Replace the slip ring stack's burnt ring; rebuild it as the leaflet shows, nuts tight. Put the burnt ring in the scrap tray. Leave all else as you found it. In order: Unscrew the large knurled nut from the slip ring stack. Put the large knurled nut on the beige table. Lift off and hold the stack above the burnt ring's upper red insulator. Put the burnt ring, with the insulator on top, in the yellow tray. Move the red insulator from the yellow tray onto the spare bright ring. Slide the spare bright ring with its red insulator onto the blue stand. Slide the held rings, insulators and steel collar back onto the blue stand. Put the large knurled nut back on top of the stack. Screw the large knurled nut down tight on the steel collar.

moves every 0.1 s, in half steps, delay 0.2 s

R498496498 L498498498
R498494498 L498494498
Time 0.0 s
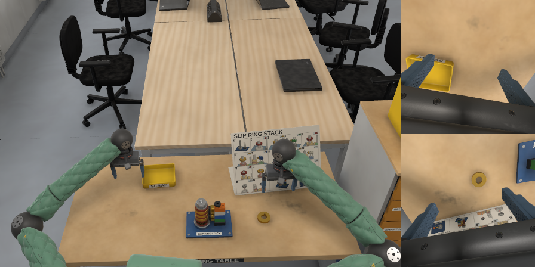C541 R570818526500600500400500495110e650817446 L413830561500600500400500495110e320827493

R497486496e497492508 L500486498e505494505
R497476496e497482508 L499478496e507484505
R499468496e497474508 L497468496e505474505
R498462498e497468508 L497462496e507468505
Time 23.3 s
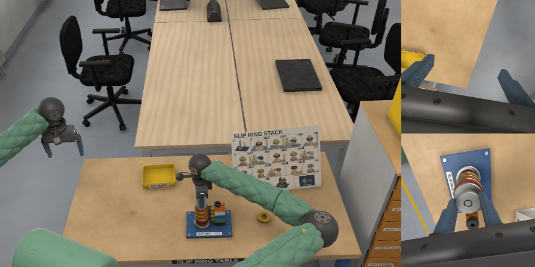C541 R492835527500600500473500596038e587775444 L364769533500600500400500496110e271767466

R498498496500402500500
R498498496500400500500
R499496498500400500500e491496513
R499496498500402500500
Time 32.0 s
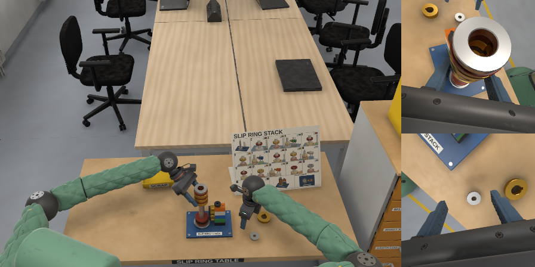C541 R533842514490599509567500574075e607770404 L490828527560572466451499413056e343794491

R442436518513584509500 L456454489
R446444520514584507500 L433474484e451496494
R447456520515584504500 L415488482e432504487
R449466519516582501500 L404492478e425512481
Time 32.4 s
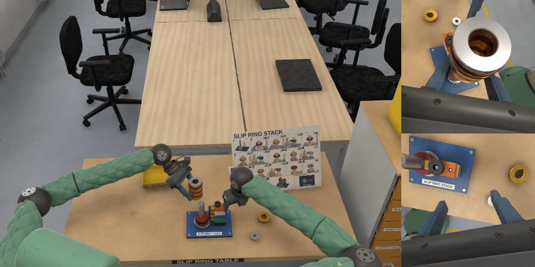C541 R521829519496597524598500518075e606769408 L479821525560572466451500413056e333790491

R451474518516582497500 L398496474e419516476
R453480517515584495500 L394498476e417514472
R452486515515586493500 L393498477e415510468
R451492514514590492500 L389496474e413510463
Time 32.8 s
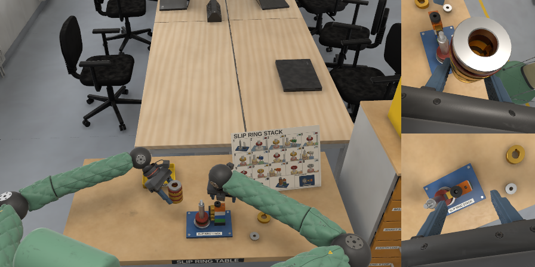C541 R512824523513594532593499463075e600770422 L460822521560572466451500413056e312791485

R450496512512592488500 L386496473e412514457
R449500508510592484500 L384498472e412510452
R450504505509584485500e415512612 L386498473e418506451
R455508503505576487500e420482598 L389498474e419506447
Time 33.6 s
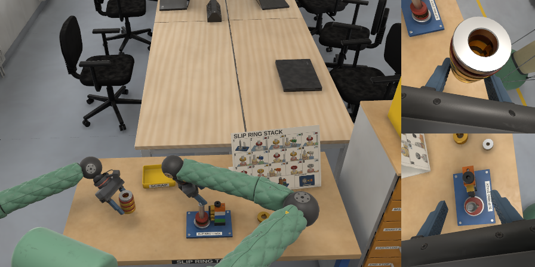C541 R493826527554584501502500400075e573767461 L412823510560572466451500413056e273792463

L477494493
L489496496
R499498498500500500500
R497496499
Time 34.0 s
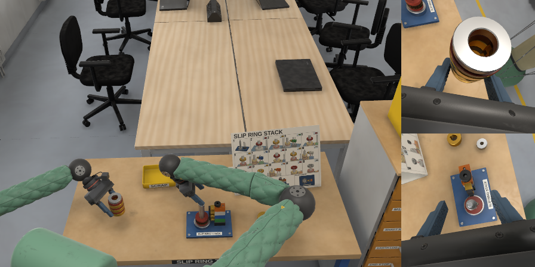C541 R493826527554584501501500400075e571765462 L408824509560572466451500413056e268791459

hold
hold
hold
R500496496 L501492497
hold
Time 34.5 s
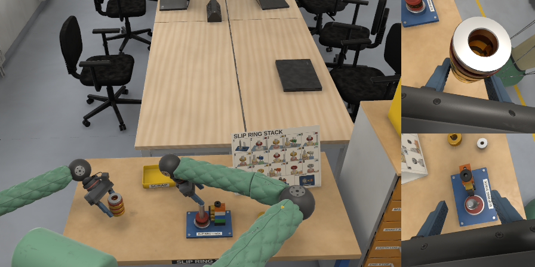C541 R493826527555584500501500400075e571765463 L408824509560572466451499413056e268791459

hold
hold
R499508498e490498511
R499522498e486494513
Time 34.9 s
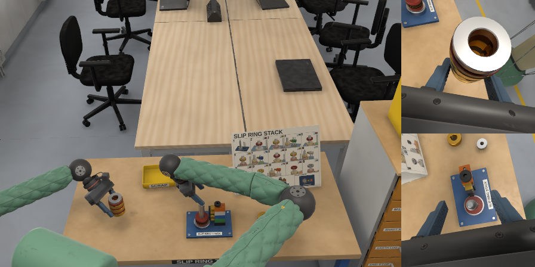C541 R493826527554584500501500400075e571765462 L408824509560572466451499413056e269791460

R499540498e483488516 Le509504505
R497556499e479482521 Le509504505
R498572496e477506522
R499578498e481528517
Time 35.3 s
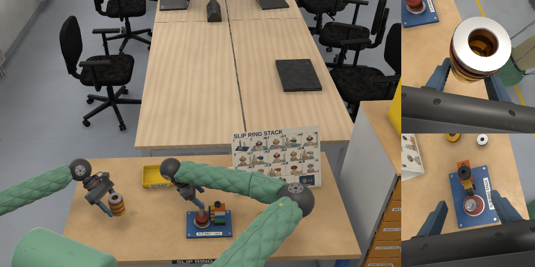C541 R493835527555584500501500400075e570761464 L408824509560572466451499413056e269791460

R499582498e478542519
R499580498e478542519
R498564496 Le506506504
R498550496
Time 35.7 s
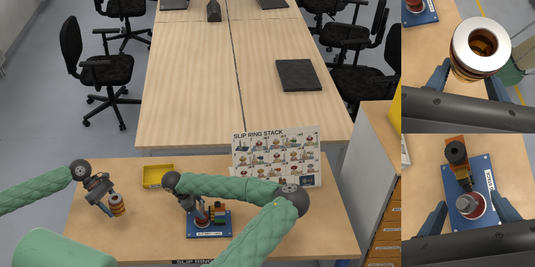C541 R493856528555584500501500400075e567768466 L408824509560572466451499413056e269792460

R499530498
R500522496 L498496496499500498500
R499506498
hold
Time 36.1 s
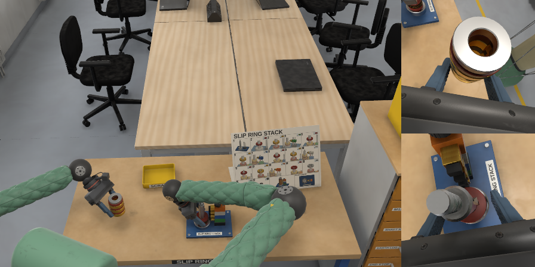C541 R493863527555584500501500400075e566771467 L408824509560572466451500413056e269792459

hold
R498496496500500500467
hold
R499496498
hold
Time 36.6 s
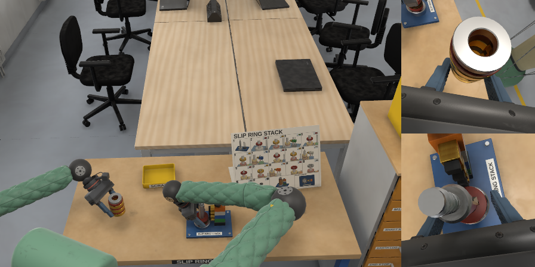C541 R493863527554584500501500400060e566771467 L408824509560572466451500413056e269792459

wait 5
R500496500
hold
hold
R499486498
R499472498
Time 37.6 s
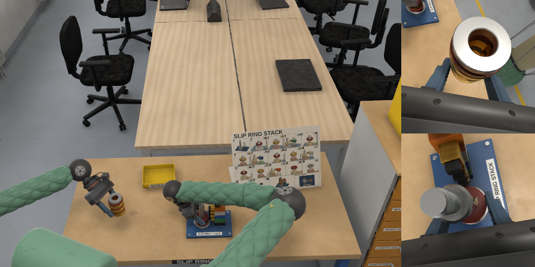C541 R493863527554584500501500400056e566771467 L408824509560572466451500413056e269792459

R497454499
R499438498
R499430498
R499428498
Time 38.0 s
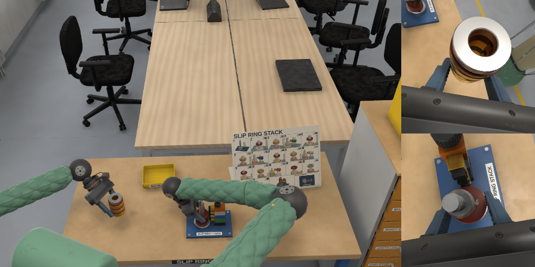C541 R493855527554584500501500400056e567768466 L408824509560572466451499413056e269792459

R497428499
R497428499
R499426498e495472504 Le510506507
R497428499e492454506
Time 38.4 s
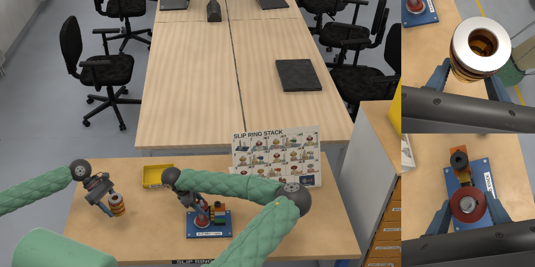C541 R493840527554584500501500400056e569762465 L408824509560572466451500413056e269792459

R495428502e486438508
R490434507500496500500e479434512
R480454523500490500500e468444521
R469476538500482500500e458470533
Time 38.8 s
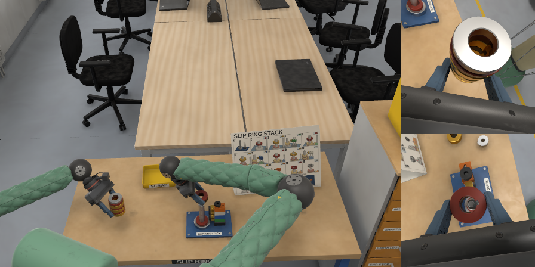C541 R493826529554584501502500400056e568749464 L408824509560572466451499413056e269792460

R457502559500474500500e447494544
R446522575502470499500
R439530583502466499500
R434532587502460499500
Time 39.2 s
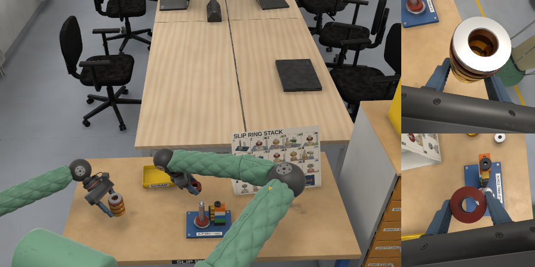C541 R484826542553584511520500402056e559745472 L408824509560572466451499413056e269792460

R432532588502460499500e425520552
R433534588500460500500e426530549
R431532591501460502500e429544546
R433532590503460501500
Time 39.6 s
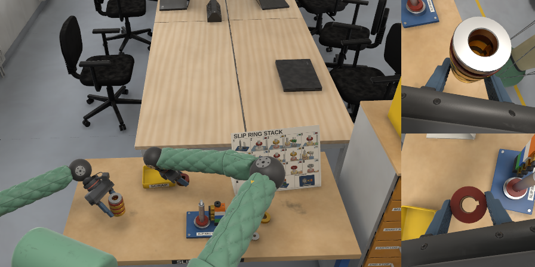C541 R469834562548584525548499412056e544749482 L408824509560572466451500413056e269791459

R433534590503460501500
R434532587503462501500
R432532588503460501500
R434530583503462501500e422536531
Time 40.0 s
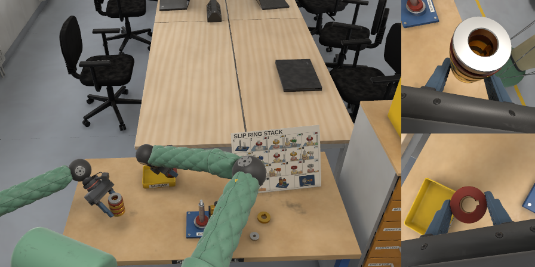C541 R454842582539584538571499430056e531756489 L408824509560572466451500413056e268791459

R445524571503468501500
R456518558503474501500
R471512537501482502500
R485506520500488500500
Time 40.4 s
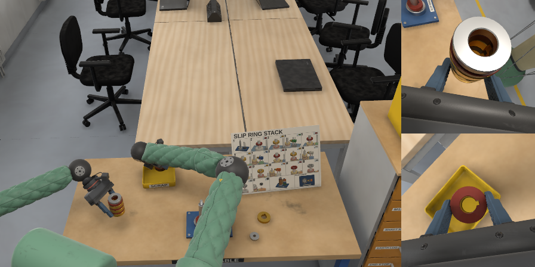C541 R441850600527584547587500450056e518761494 L408824509560572466451500413056e268792460

R493498510
hold
hold
L501492497499500498500
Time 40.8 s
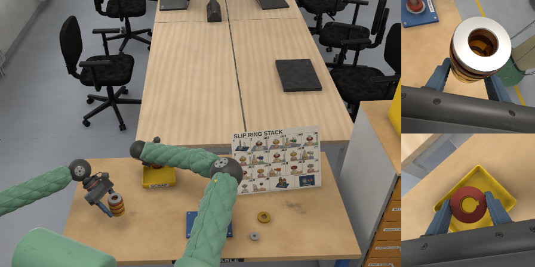C541 R439850602526584548589500454056e516762495 L408824509560572466451500413056e268792459

hold
hold
R503496497
R505496496
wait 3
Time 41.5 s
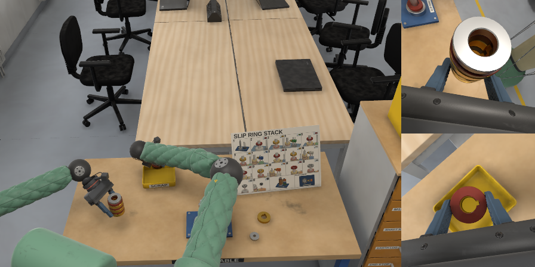C541 R440851602526584548589500454056e516762495 L408824509561572466451500413056e268792459

R501502497500500500506
R500514496
R502530495
R502544495
R503554497
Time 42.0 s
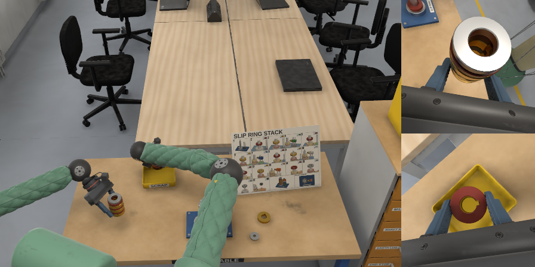C541 R439853602526584548589499454056e515765495 L408824509561572466451500413056e268792459

R501556497e469546505
R500550496e469544505
R500534496503500501500e472536506
R502524495 L501494497
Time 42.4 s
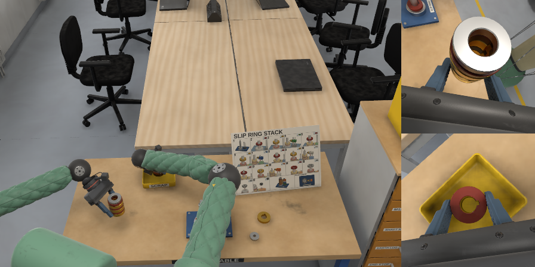C541 R439866602526584548589499454056e513771496 L408823509561572466451500413056e268791459

R501512497500500500514
R502504499500500500511
hold
hold
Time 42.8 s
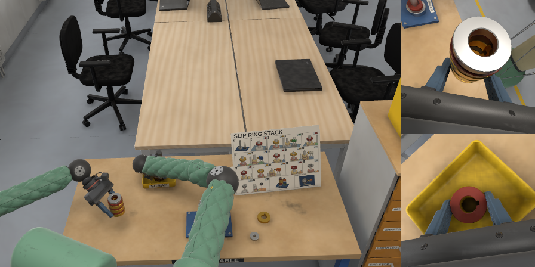C541 R439872602526584548588500453056e512774496 L408824509561572466451500413056e268792459

R501496497
R501490497
R504482498
R504478498
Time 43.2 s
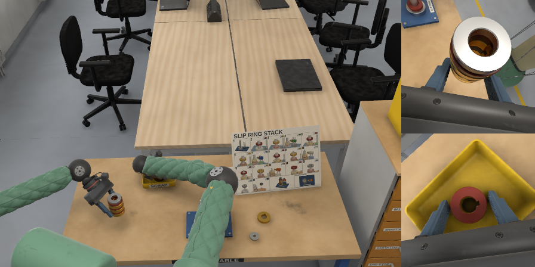C541 R439871602525584548589500454067e512774496 L408824509561572466451500413056e268792459

R504478498
hold
hold
R501498497500500500496
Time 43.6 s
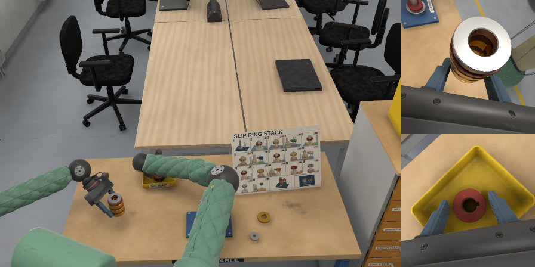C541 R440868602525584548589500454067e513772496 L408824509561572466451500413056e268792459

hold
R501496497500500500496
hold
R503496497500500500496
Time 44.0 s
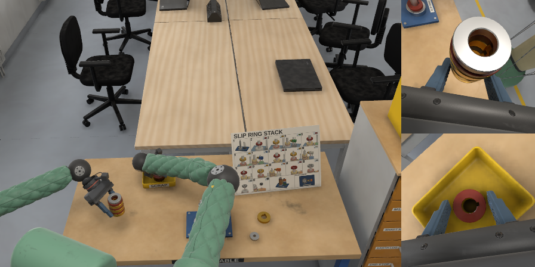C541 R440868602525584548589500454059e513772496 L408824509561572466451500413056e268792459

hold
R501496497500500500496
hold
hold
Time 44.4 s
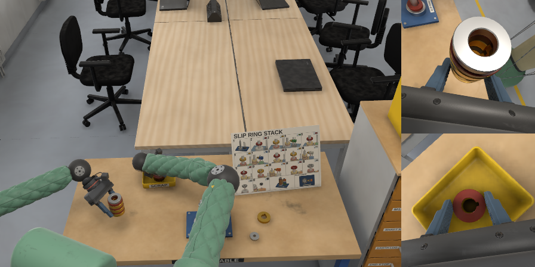C541 R440868602526584548589500454054e513772496 L408824509561572466451500413056e268792459

hold
R503486497500500500496
R503472497
R504450498
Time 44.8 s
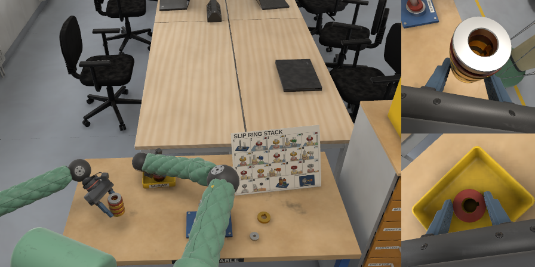C541 R440867602526584548589500454054e513771496 L408824509561572466451500413056e268792459

R508436494500498500500
R525430487501490502500e527470492 Le509508505
R546438477501484502500
R569450464500476500500
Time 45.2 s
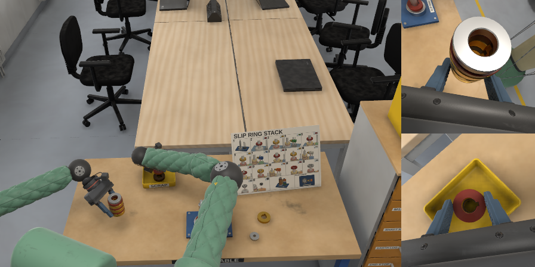C541 R443853600523584550591500458053e519764494 L408824509561572466451500413056e268792459

R588464453498470501500
R596468450498468501500e606484447
R598468449500466500500e601484443
R598466449500464500500e604486433
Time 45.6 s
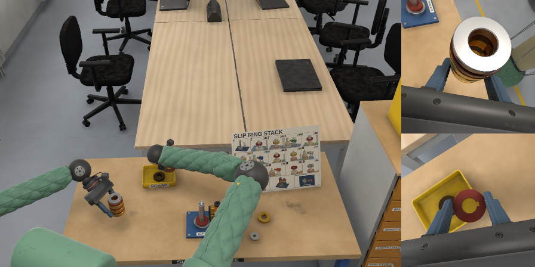C541 R462845590511584554598500480053e543757483 L408824509561572466451500413056e268792459

R595470448498464501500e597494429
R599472446498464501500e593496425
R598476444500464500500e587498421
R596482445500466500500e580506420
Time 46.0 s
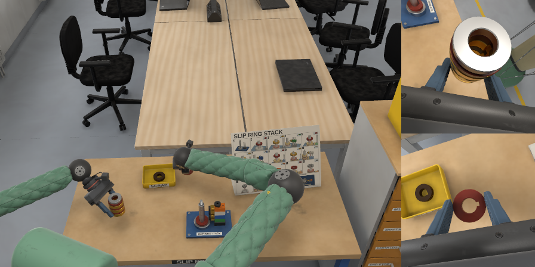C541 R481840580498584554600500504053e568753465 L408824509561572466451500413056e268792459

R598488444500464500500e573506418
R598492444500464500500
R596500445498466501500
R593506444498464501500
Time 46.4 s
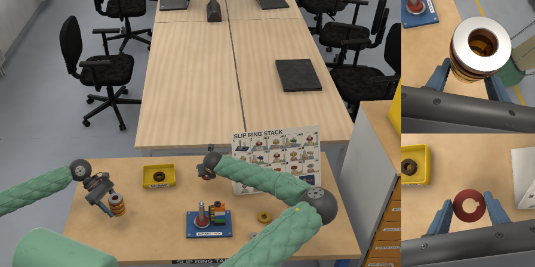C541 R506838567481584551594500534053e587753443 L408824509560572466451500413056e268792459

R595512443500464500500
R595520443500464500500e537522432
R593526444500464500500e530522440
R594528446500464500500e524526447
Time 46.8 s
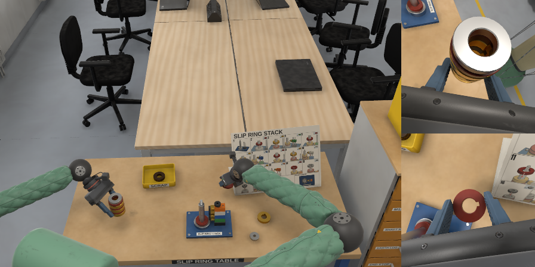C541 R525841556469584545583501556053e599758423 L408824509560572466451500413056e268792459

R593534444499466498500e520528453
R591536445501466497500e514522463
R590536446500466500500
R591536445500466500500
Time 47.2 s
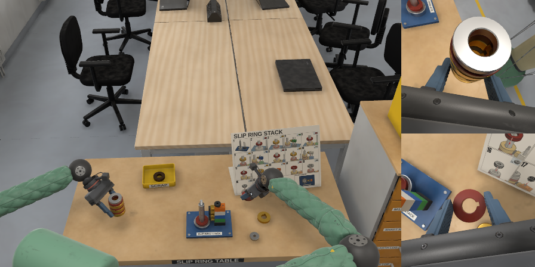C541 R546849544459584536566500576053e605763409 L408824509560572466451500413056e268792459

R588534447500468500500
R576528454500472500500
R560522464501476497500
R542516472501484497500
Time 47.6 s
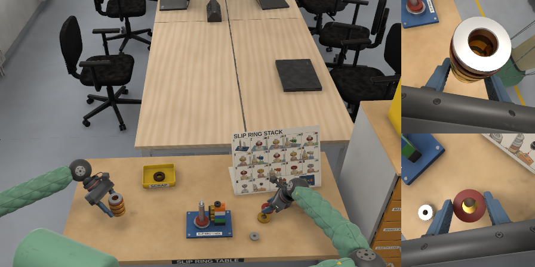C541 R565858533451583525546500589053e608767401 L408824509560572466451500413056e268792459

R523506483500492500500
R511500491500496500500
hold
hold
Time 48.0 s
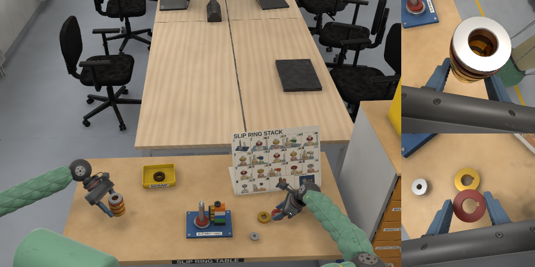C541 R572861529449584521538500592053e608767399 L408824509560572466451500413056e268792459

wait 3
R495494498
R493494499
hold
hold
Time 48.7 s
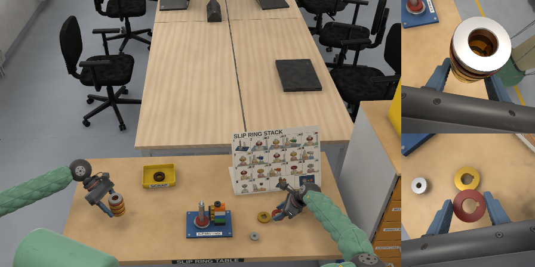C541 R572860529450584521538500592053e608767399 L408824509560572466451500413056e268792459

hold
R491498500
R480500505
R465504514500498500500
R452508520e485498558
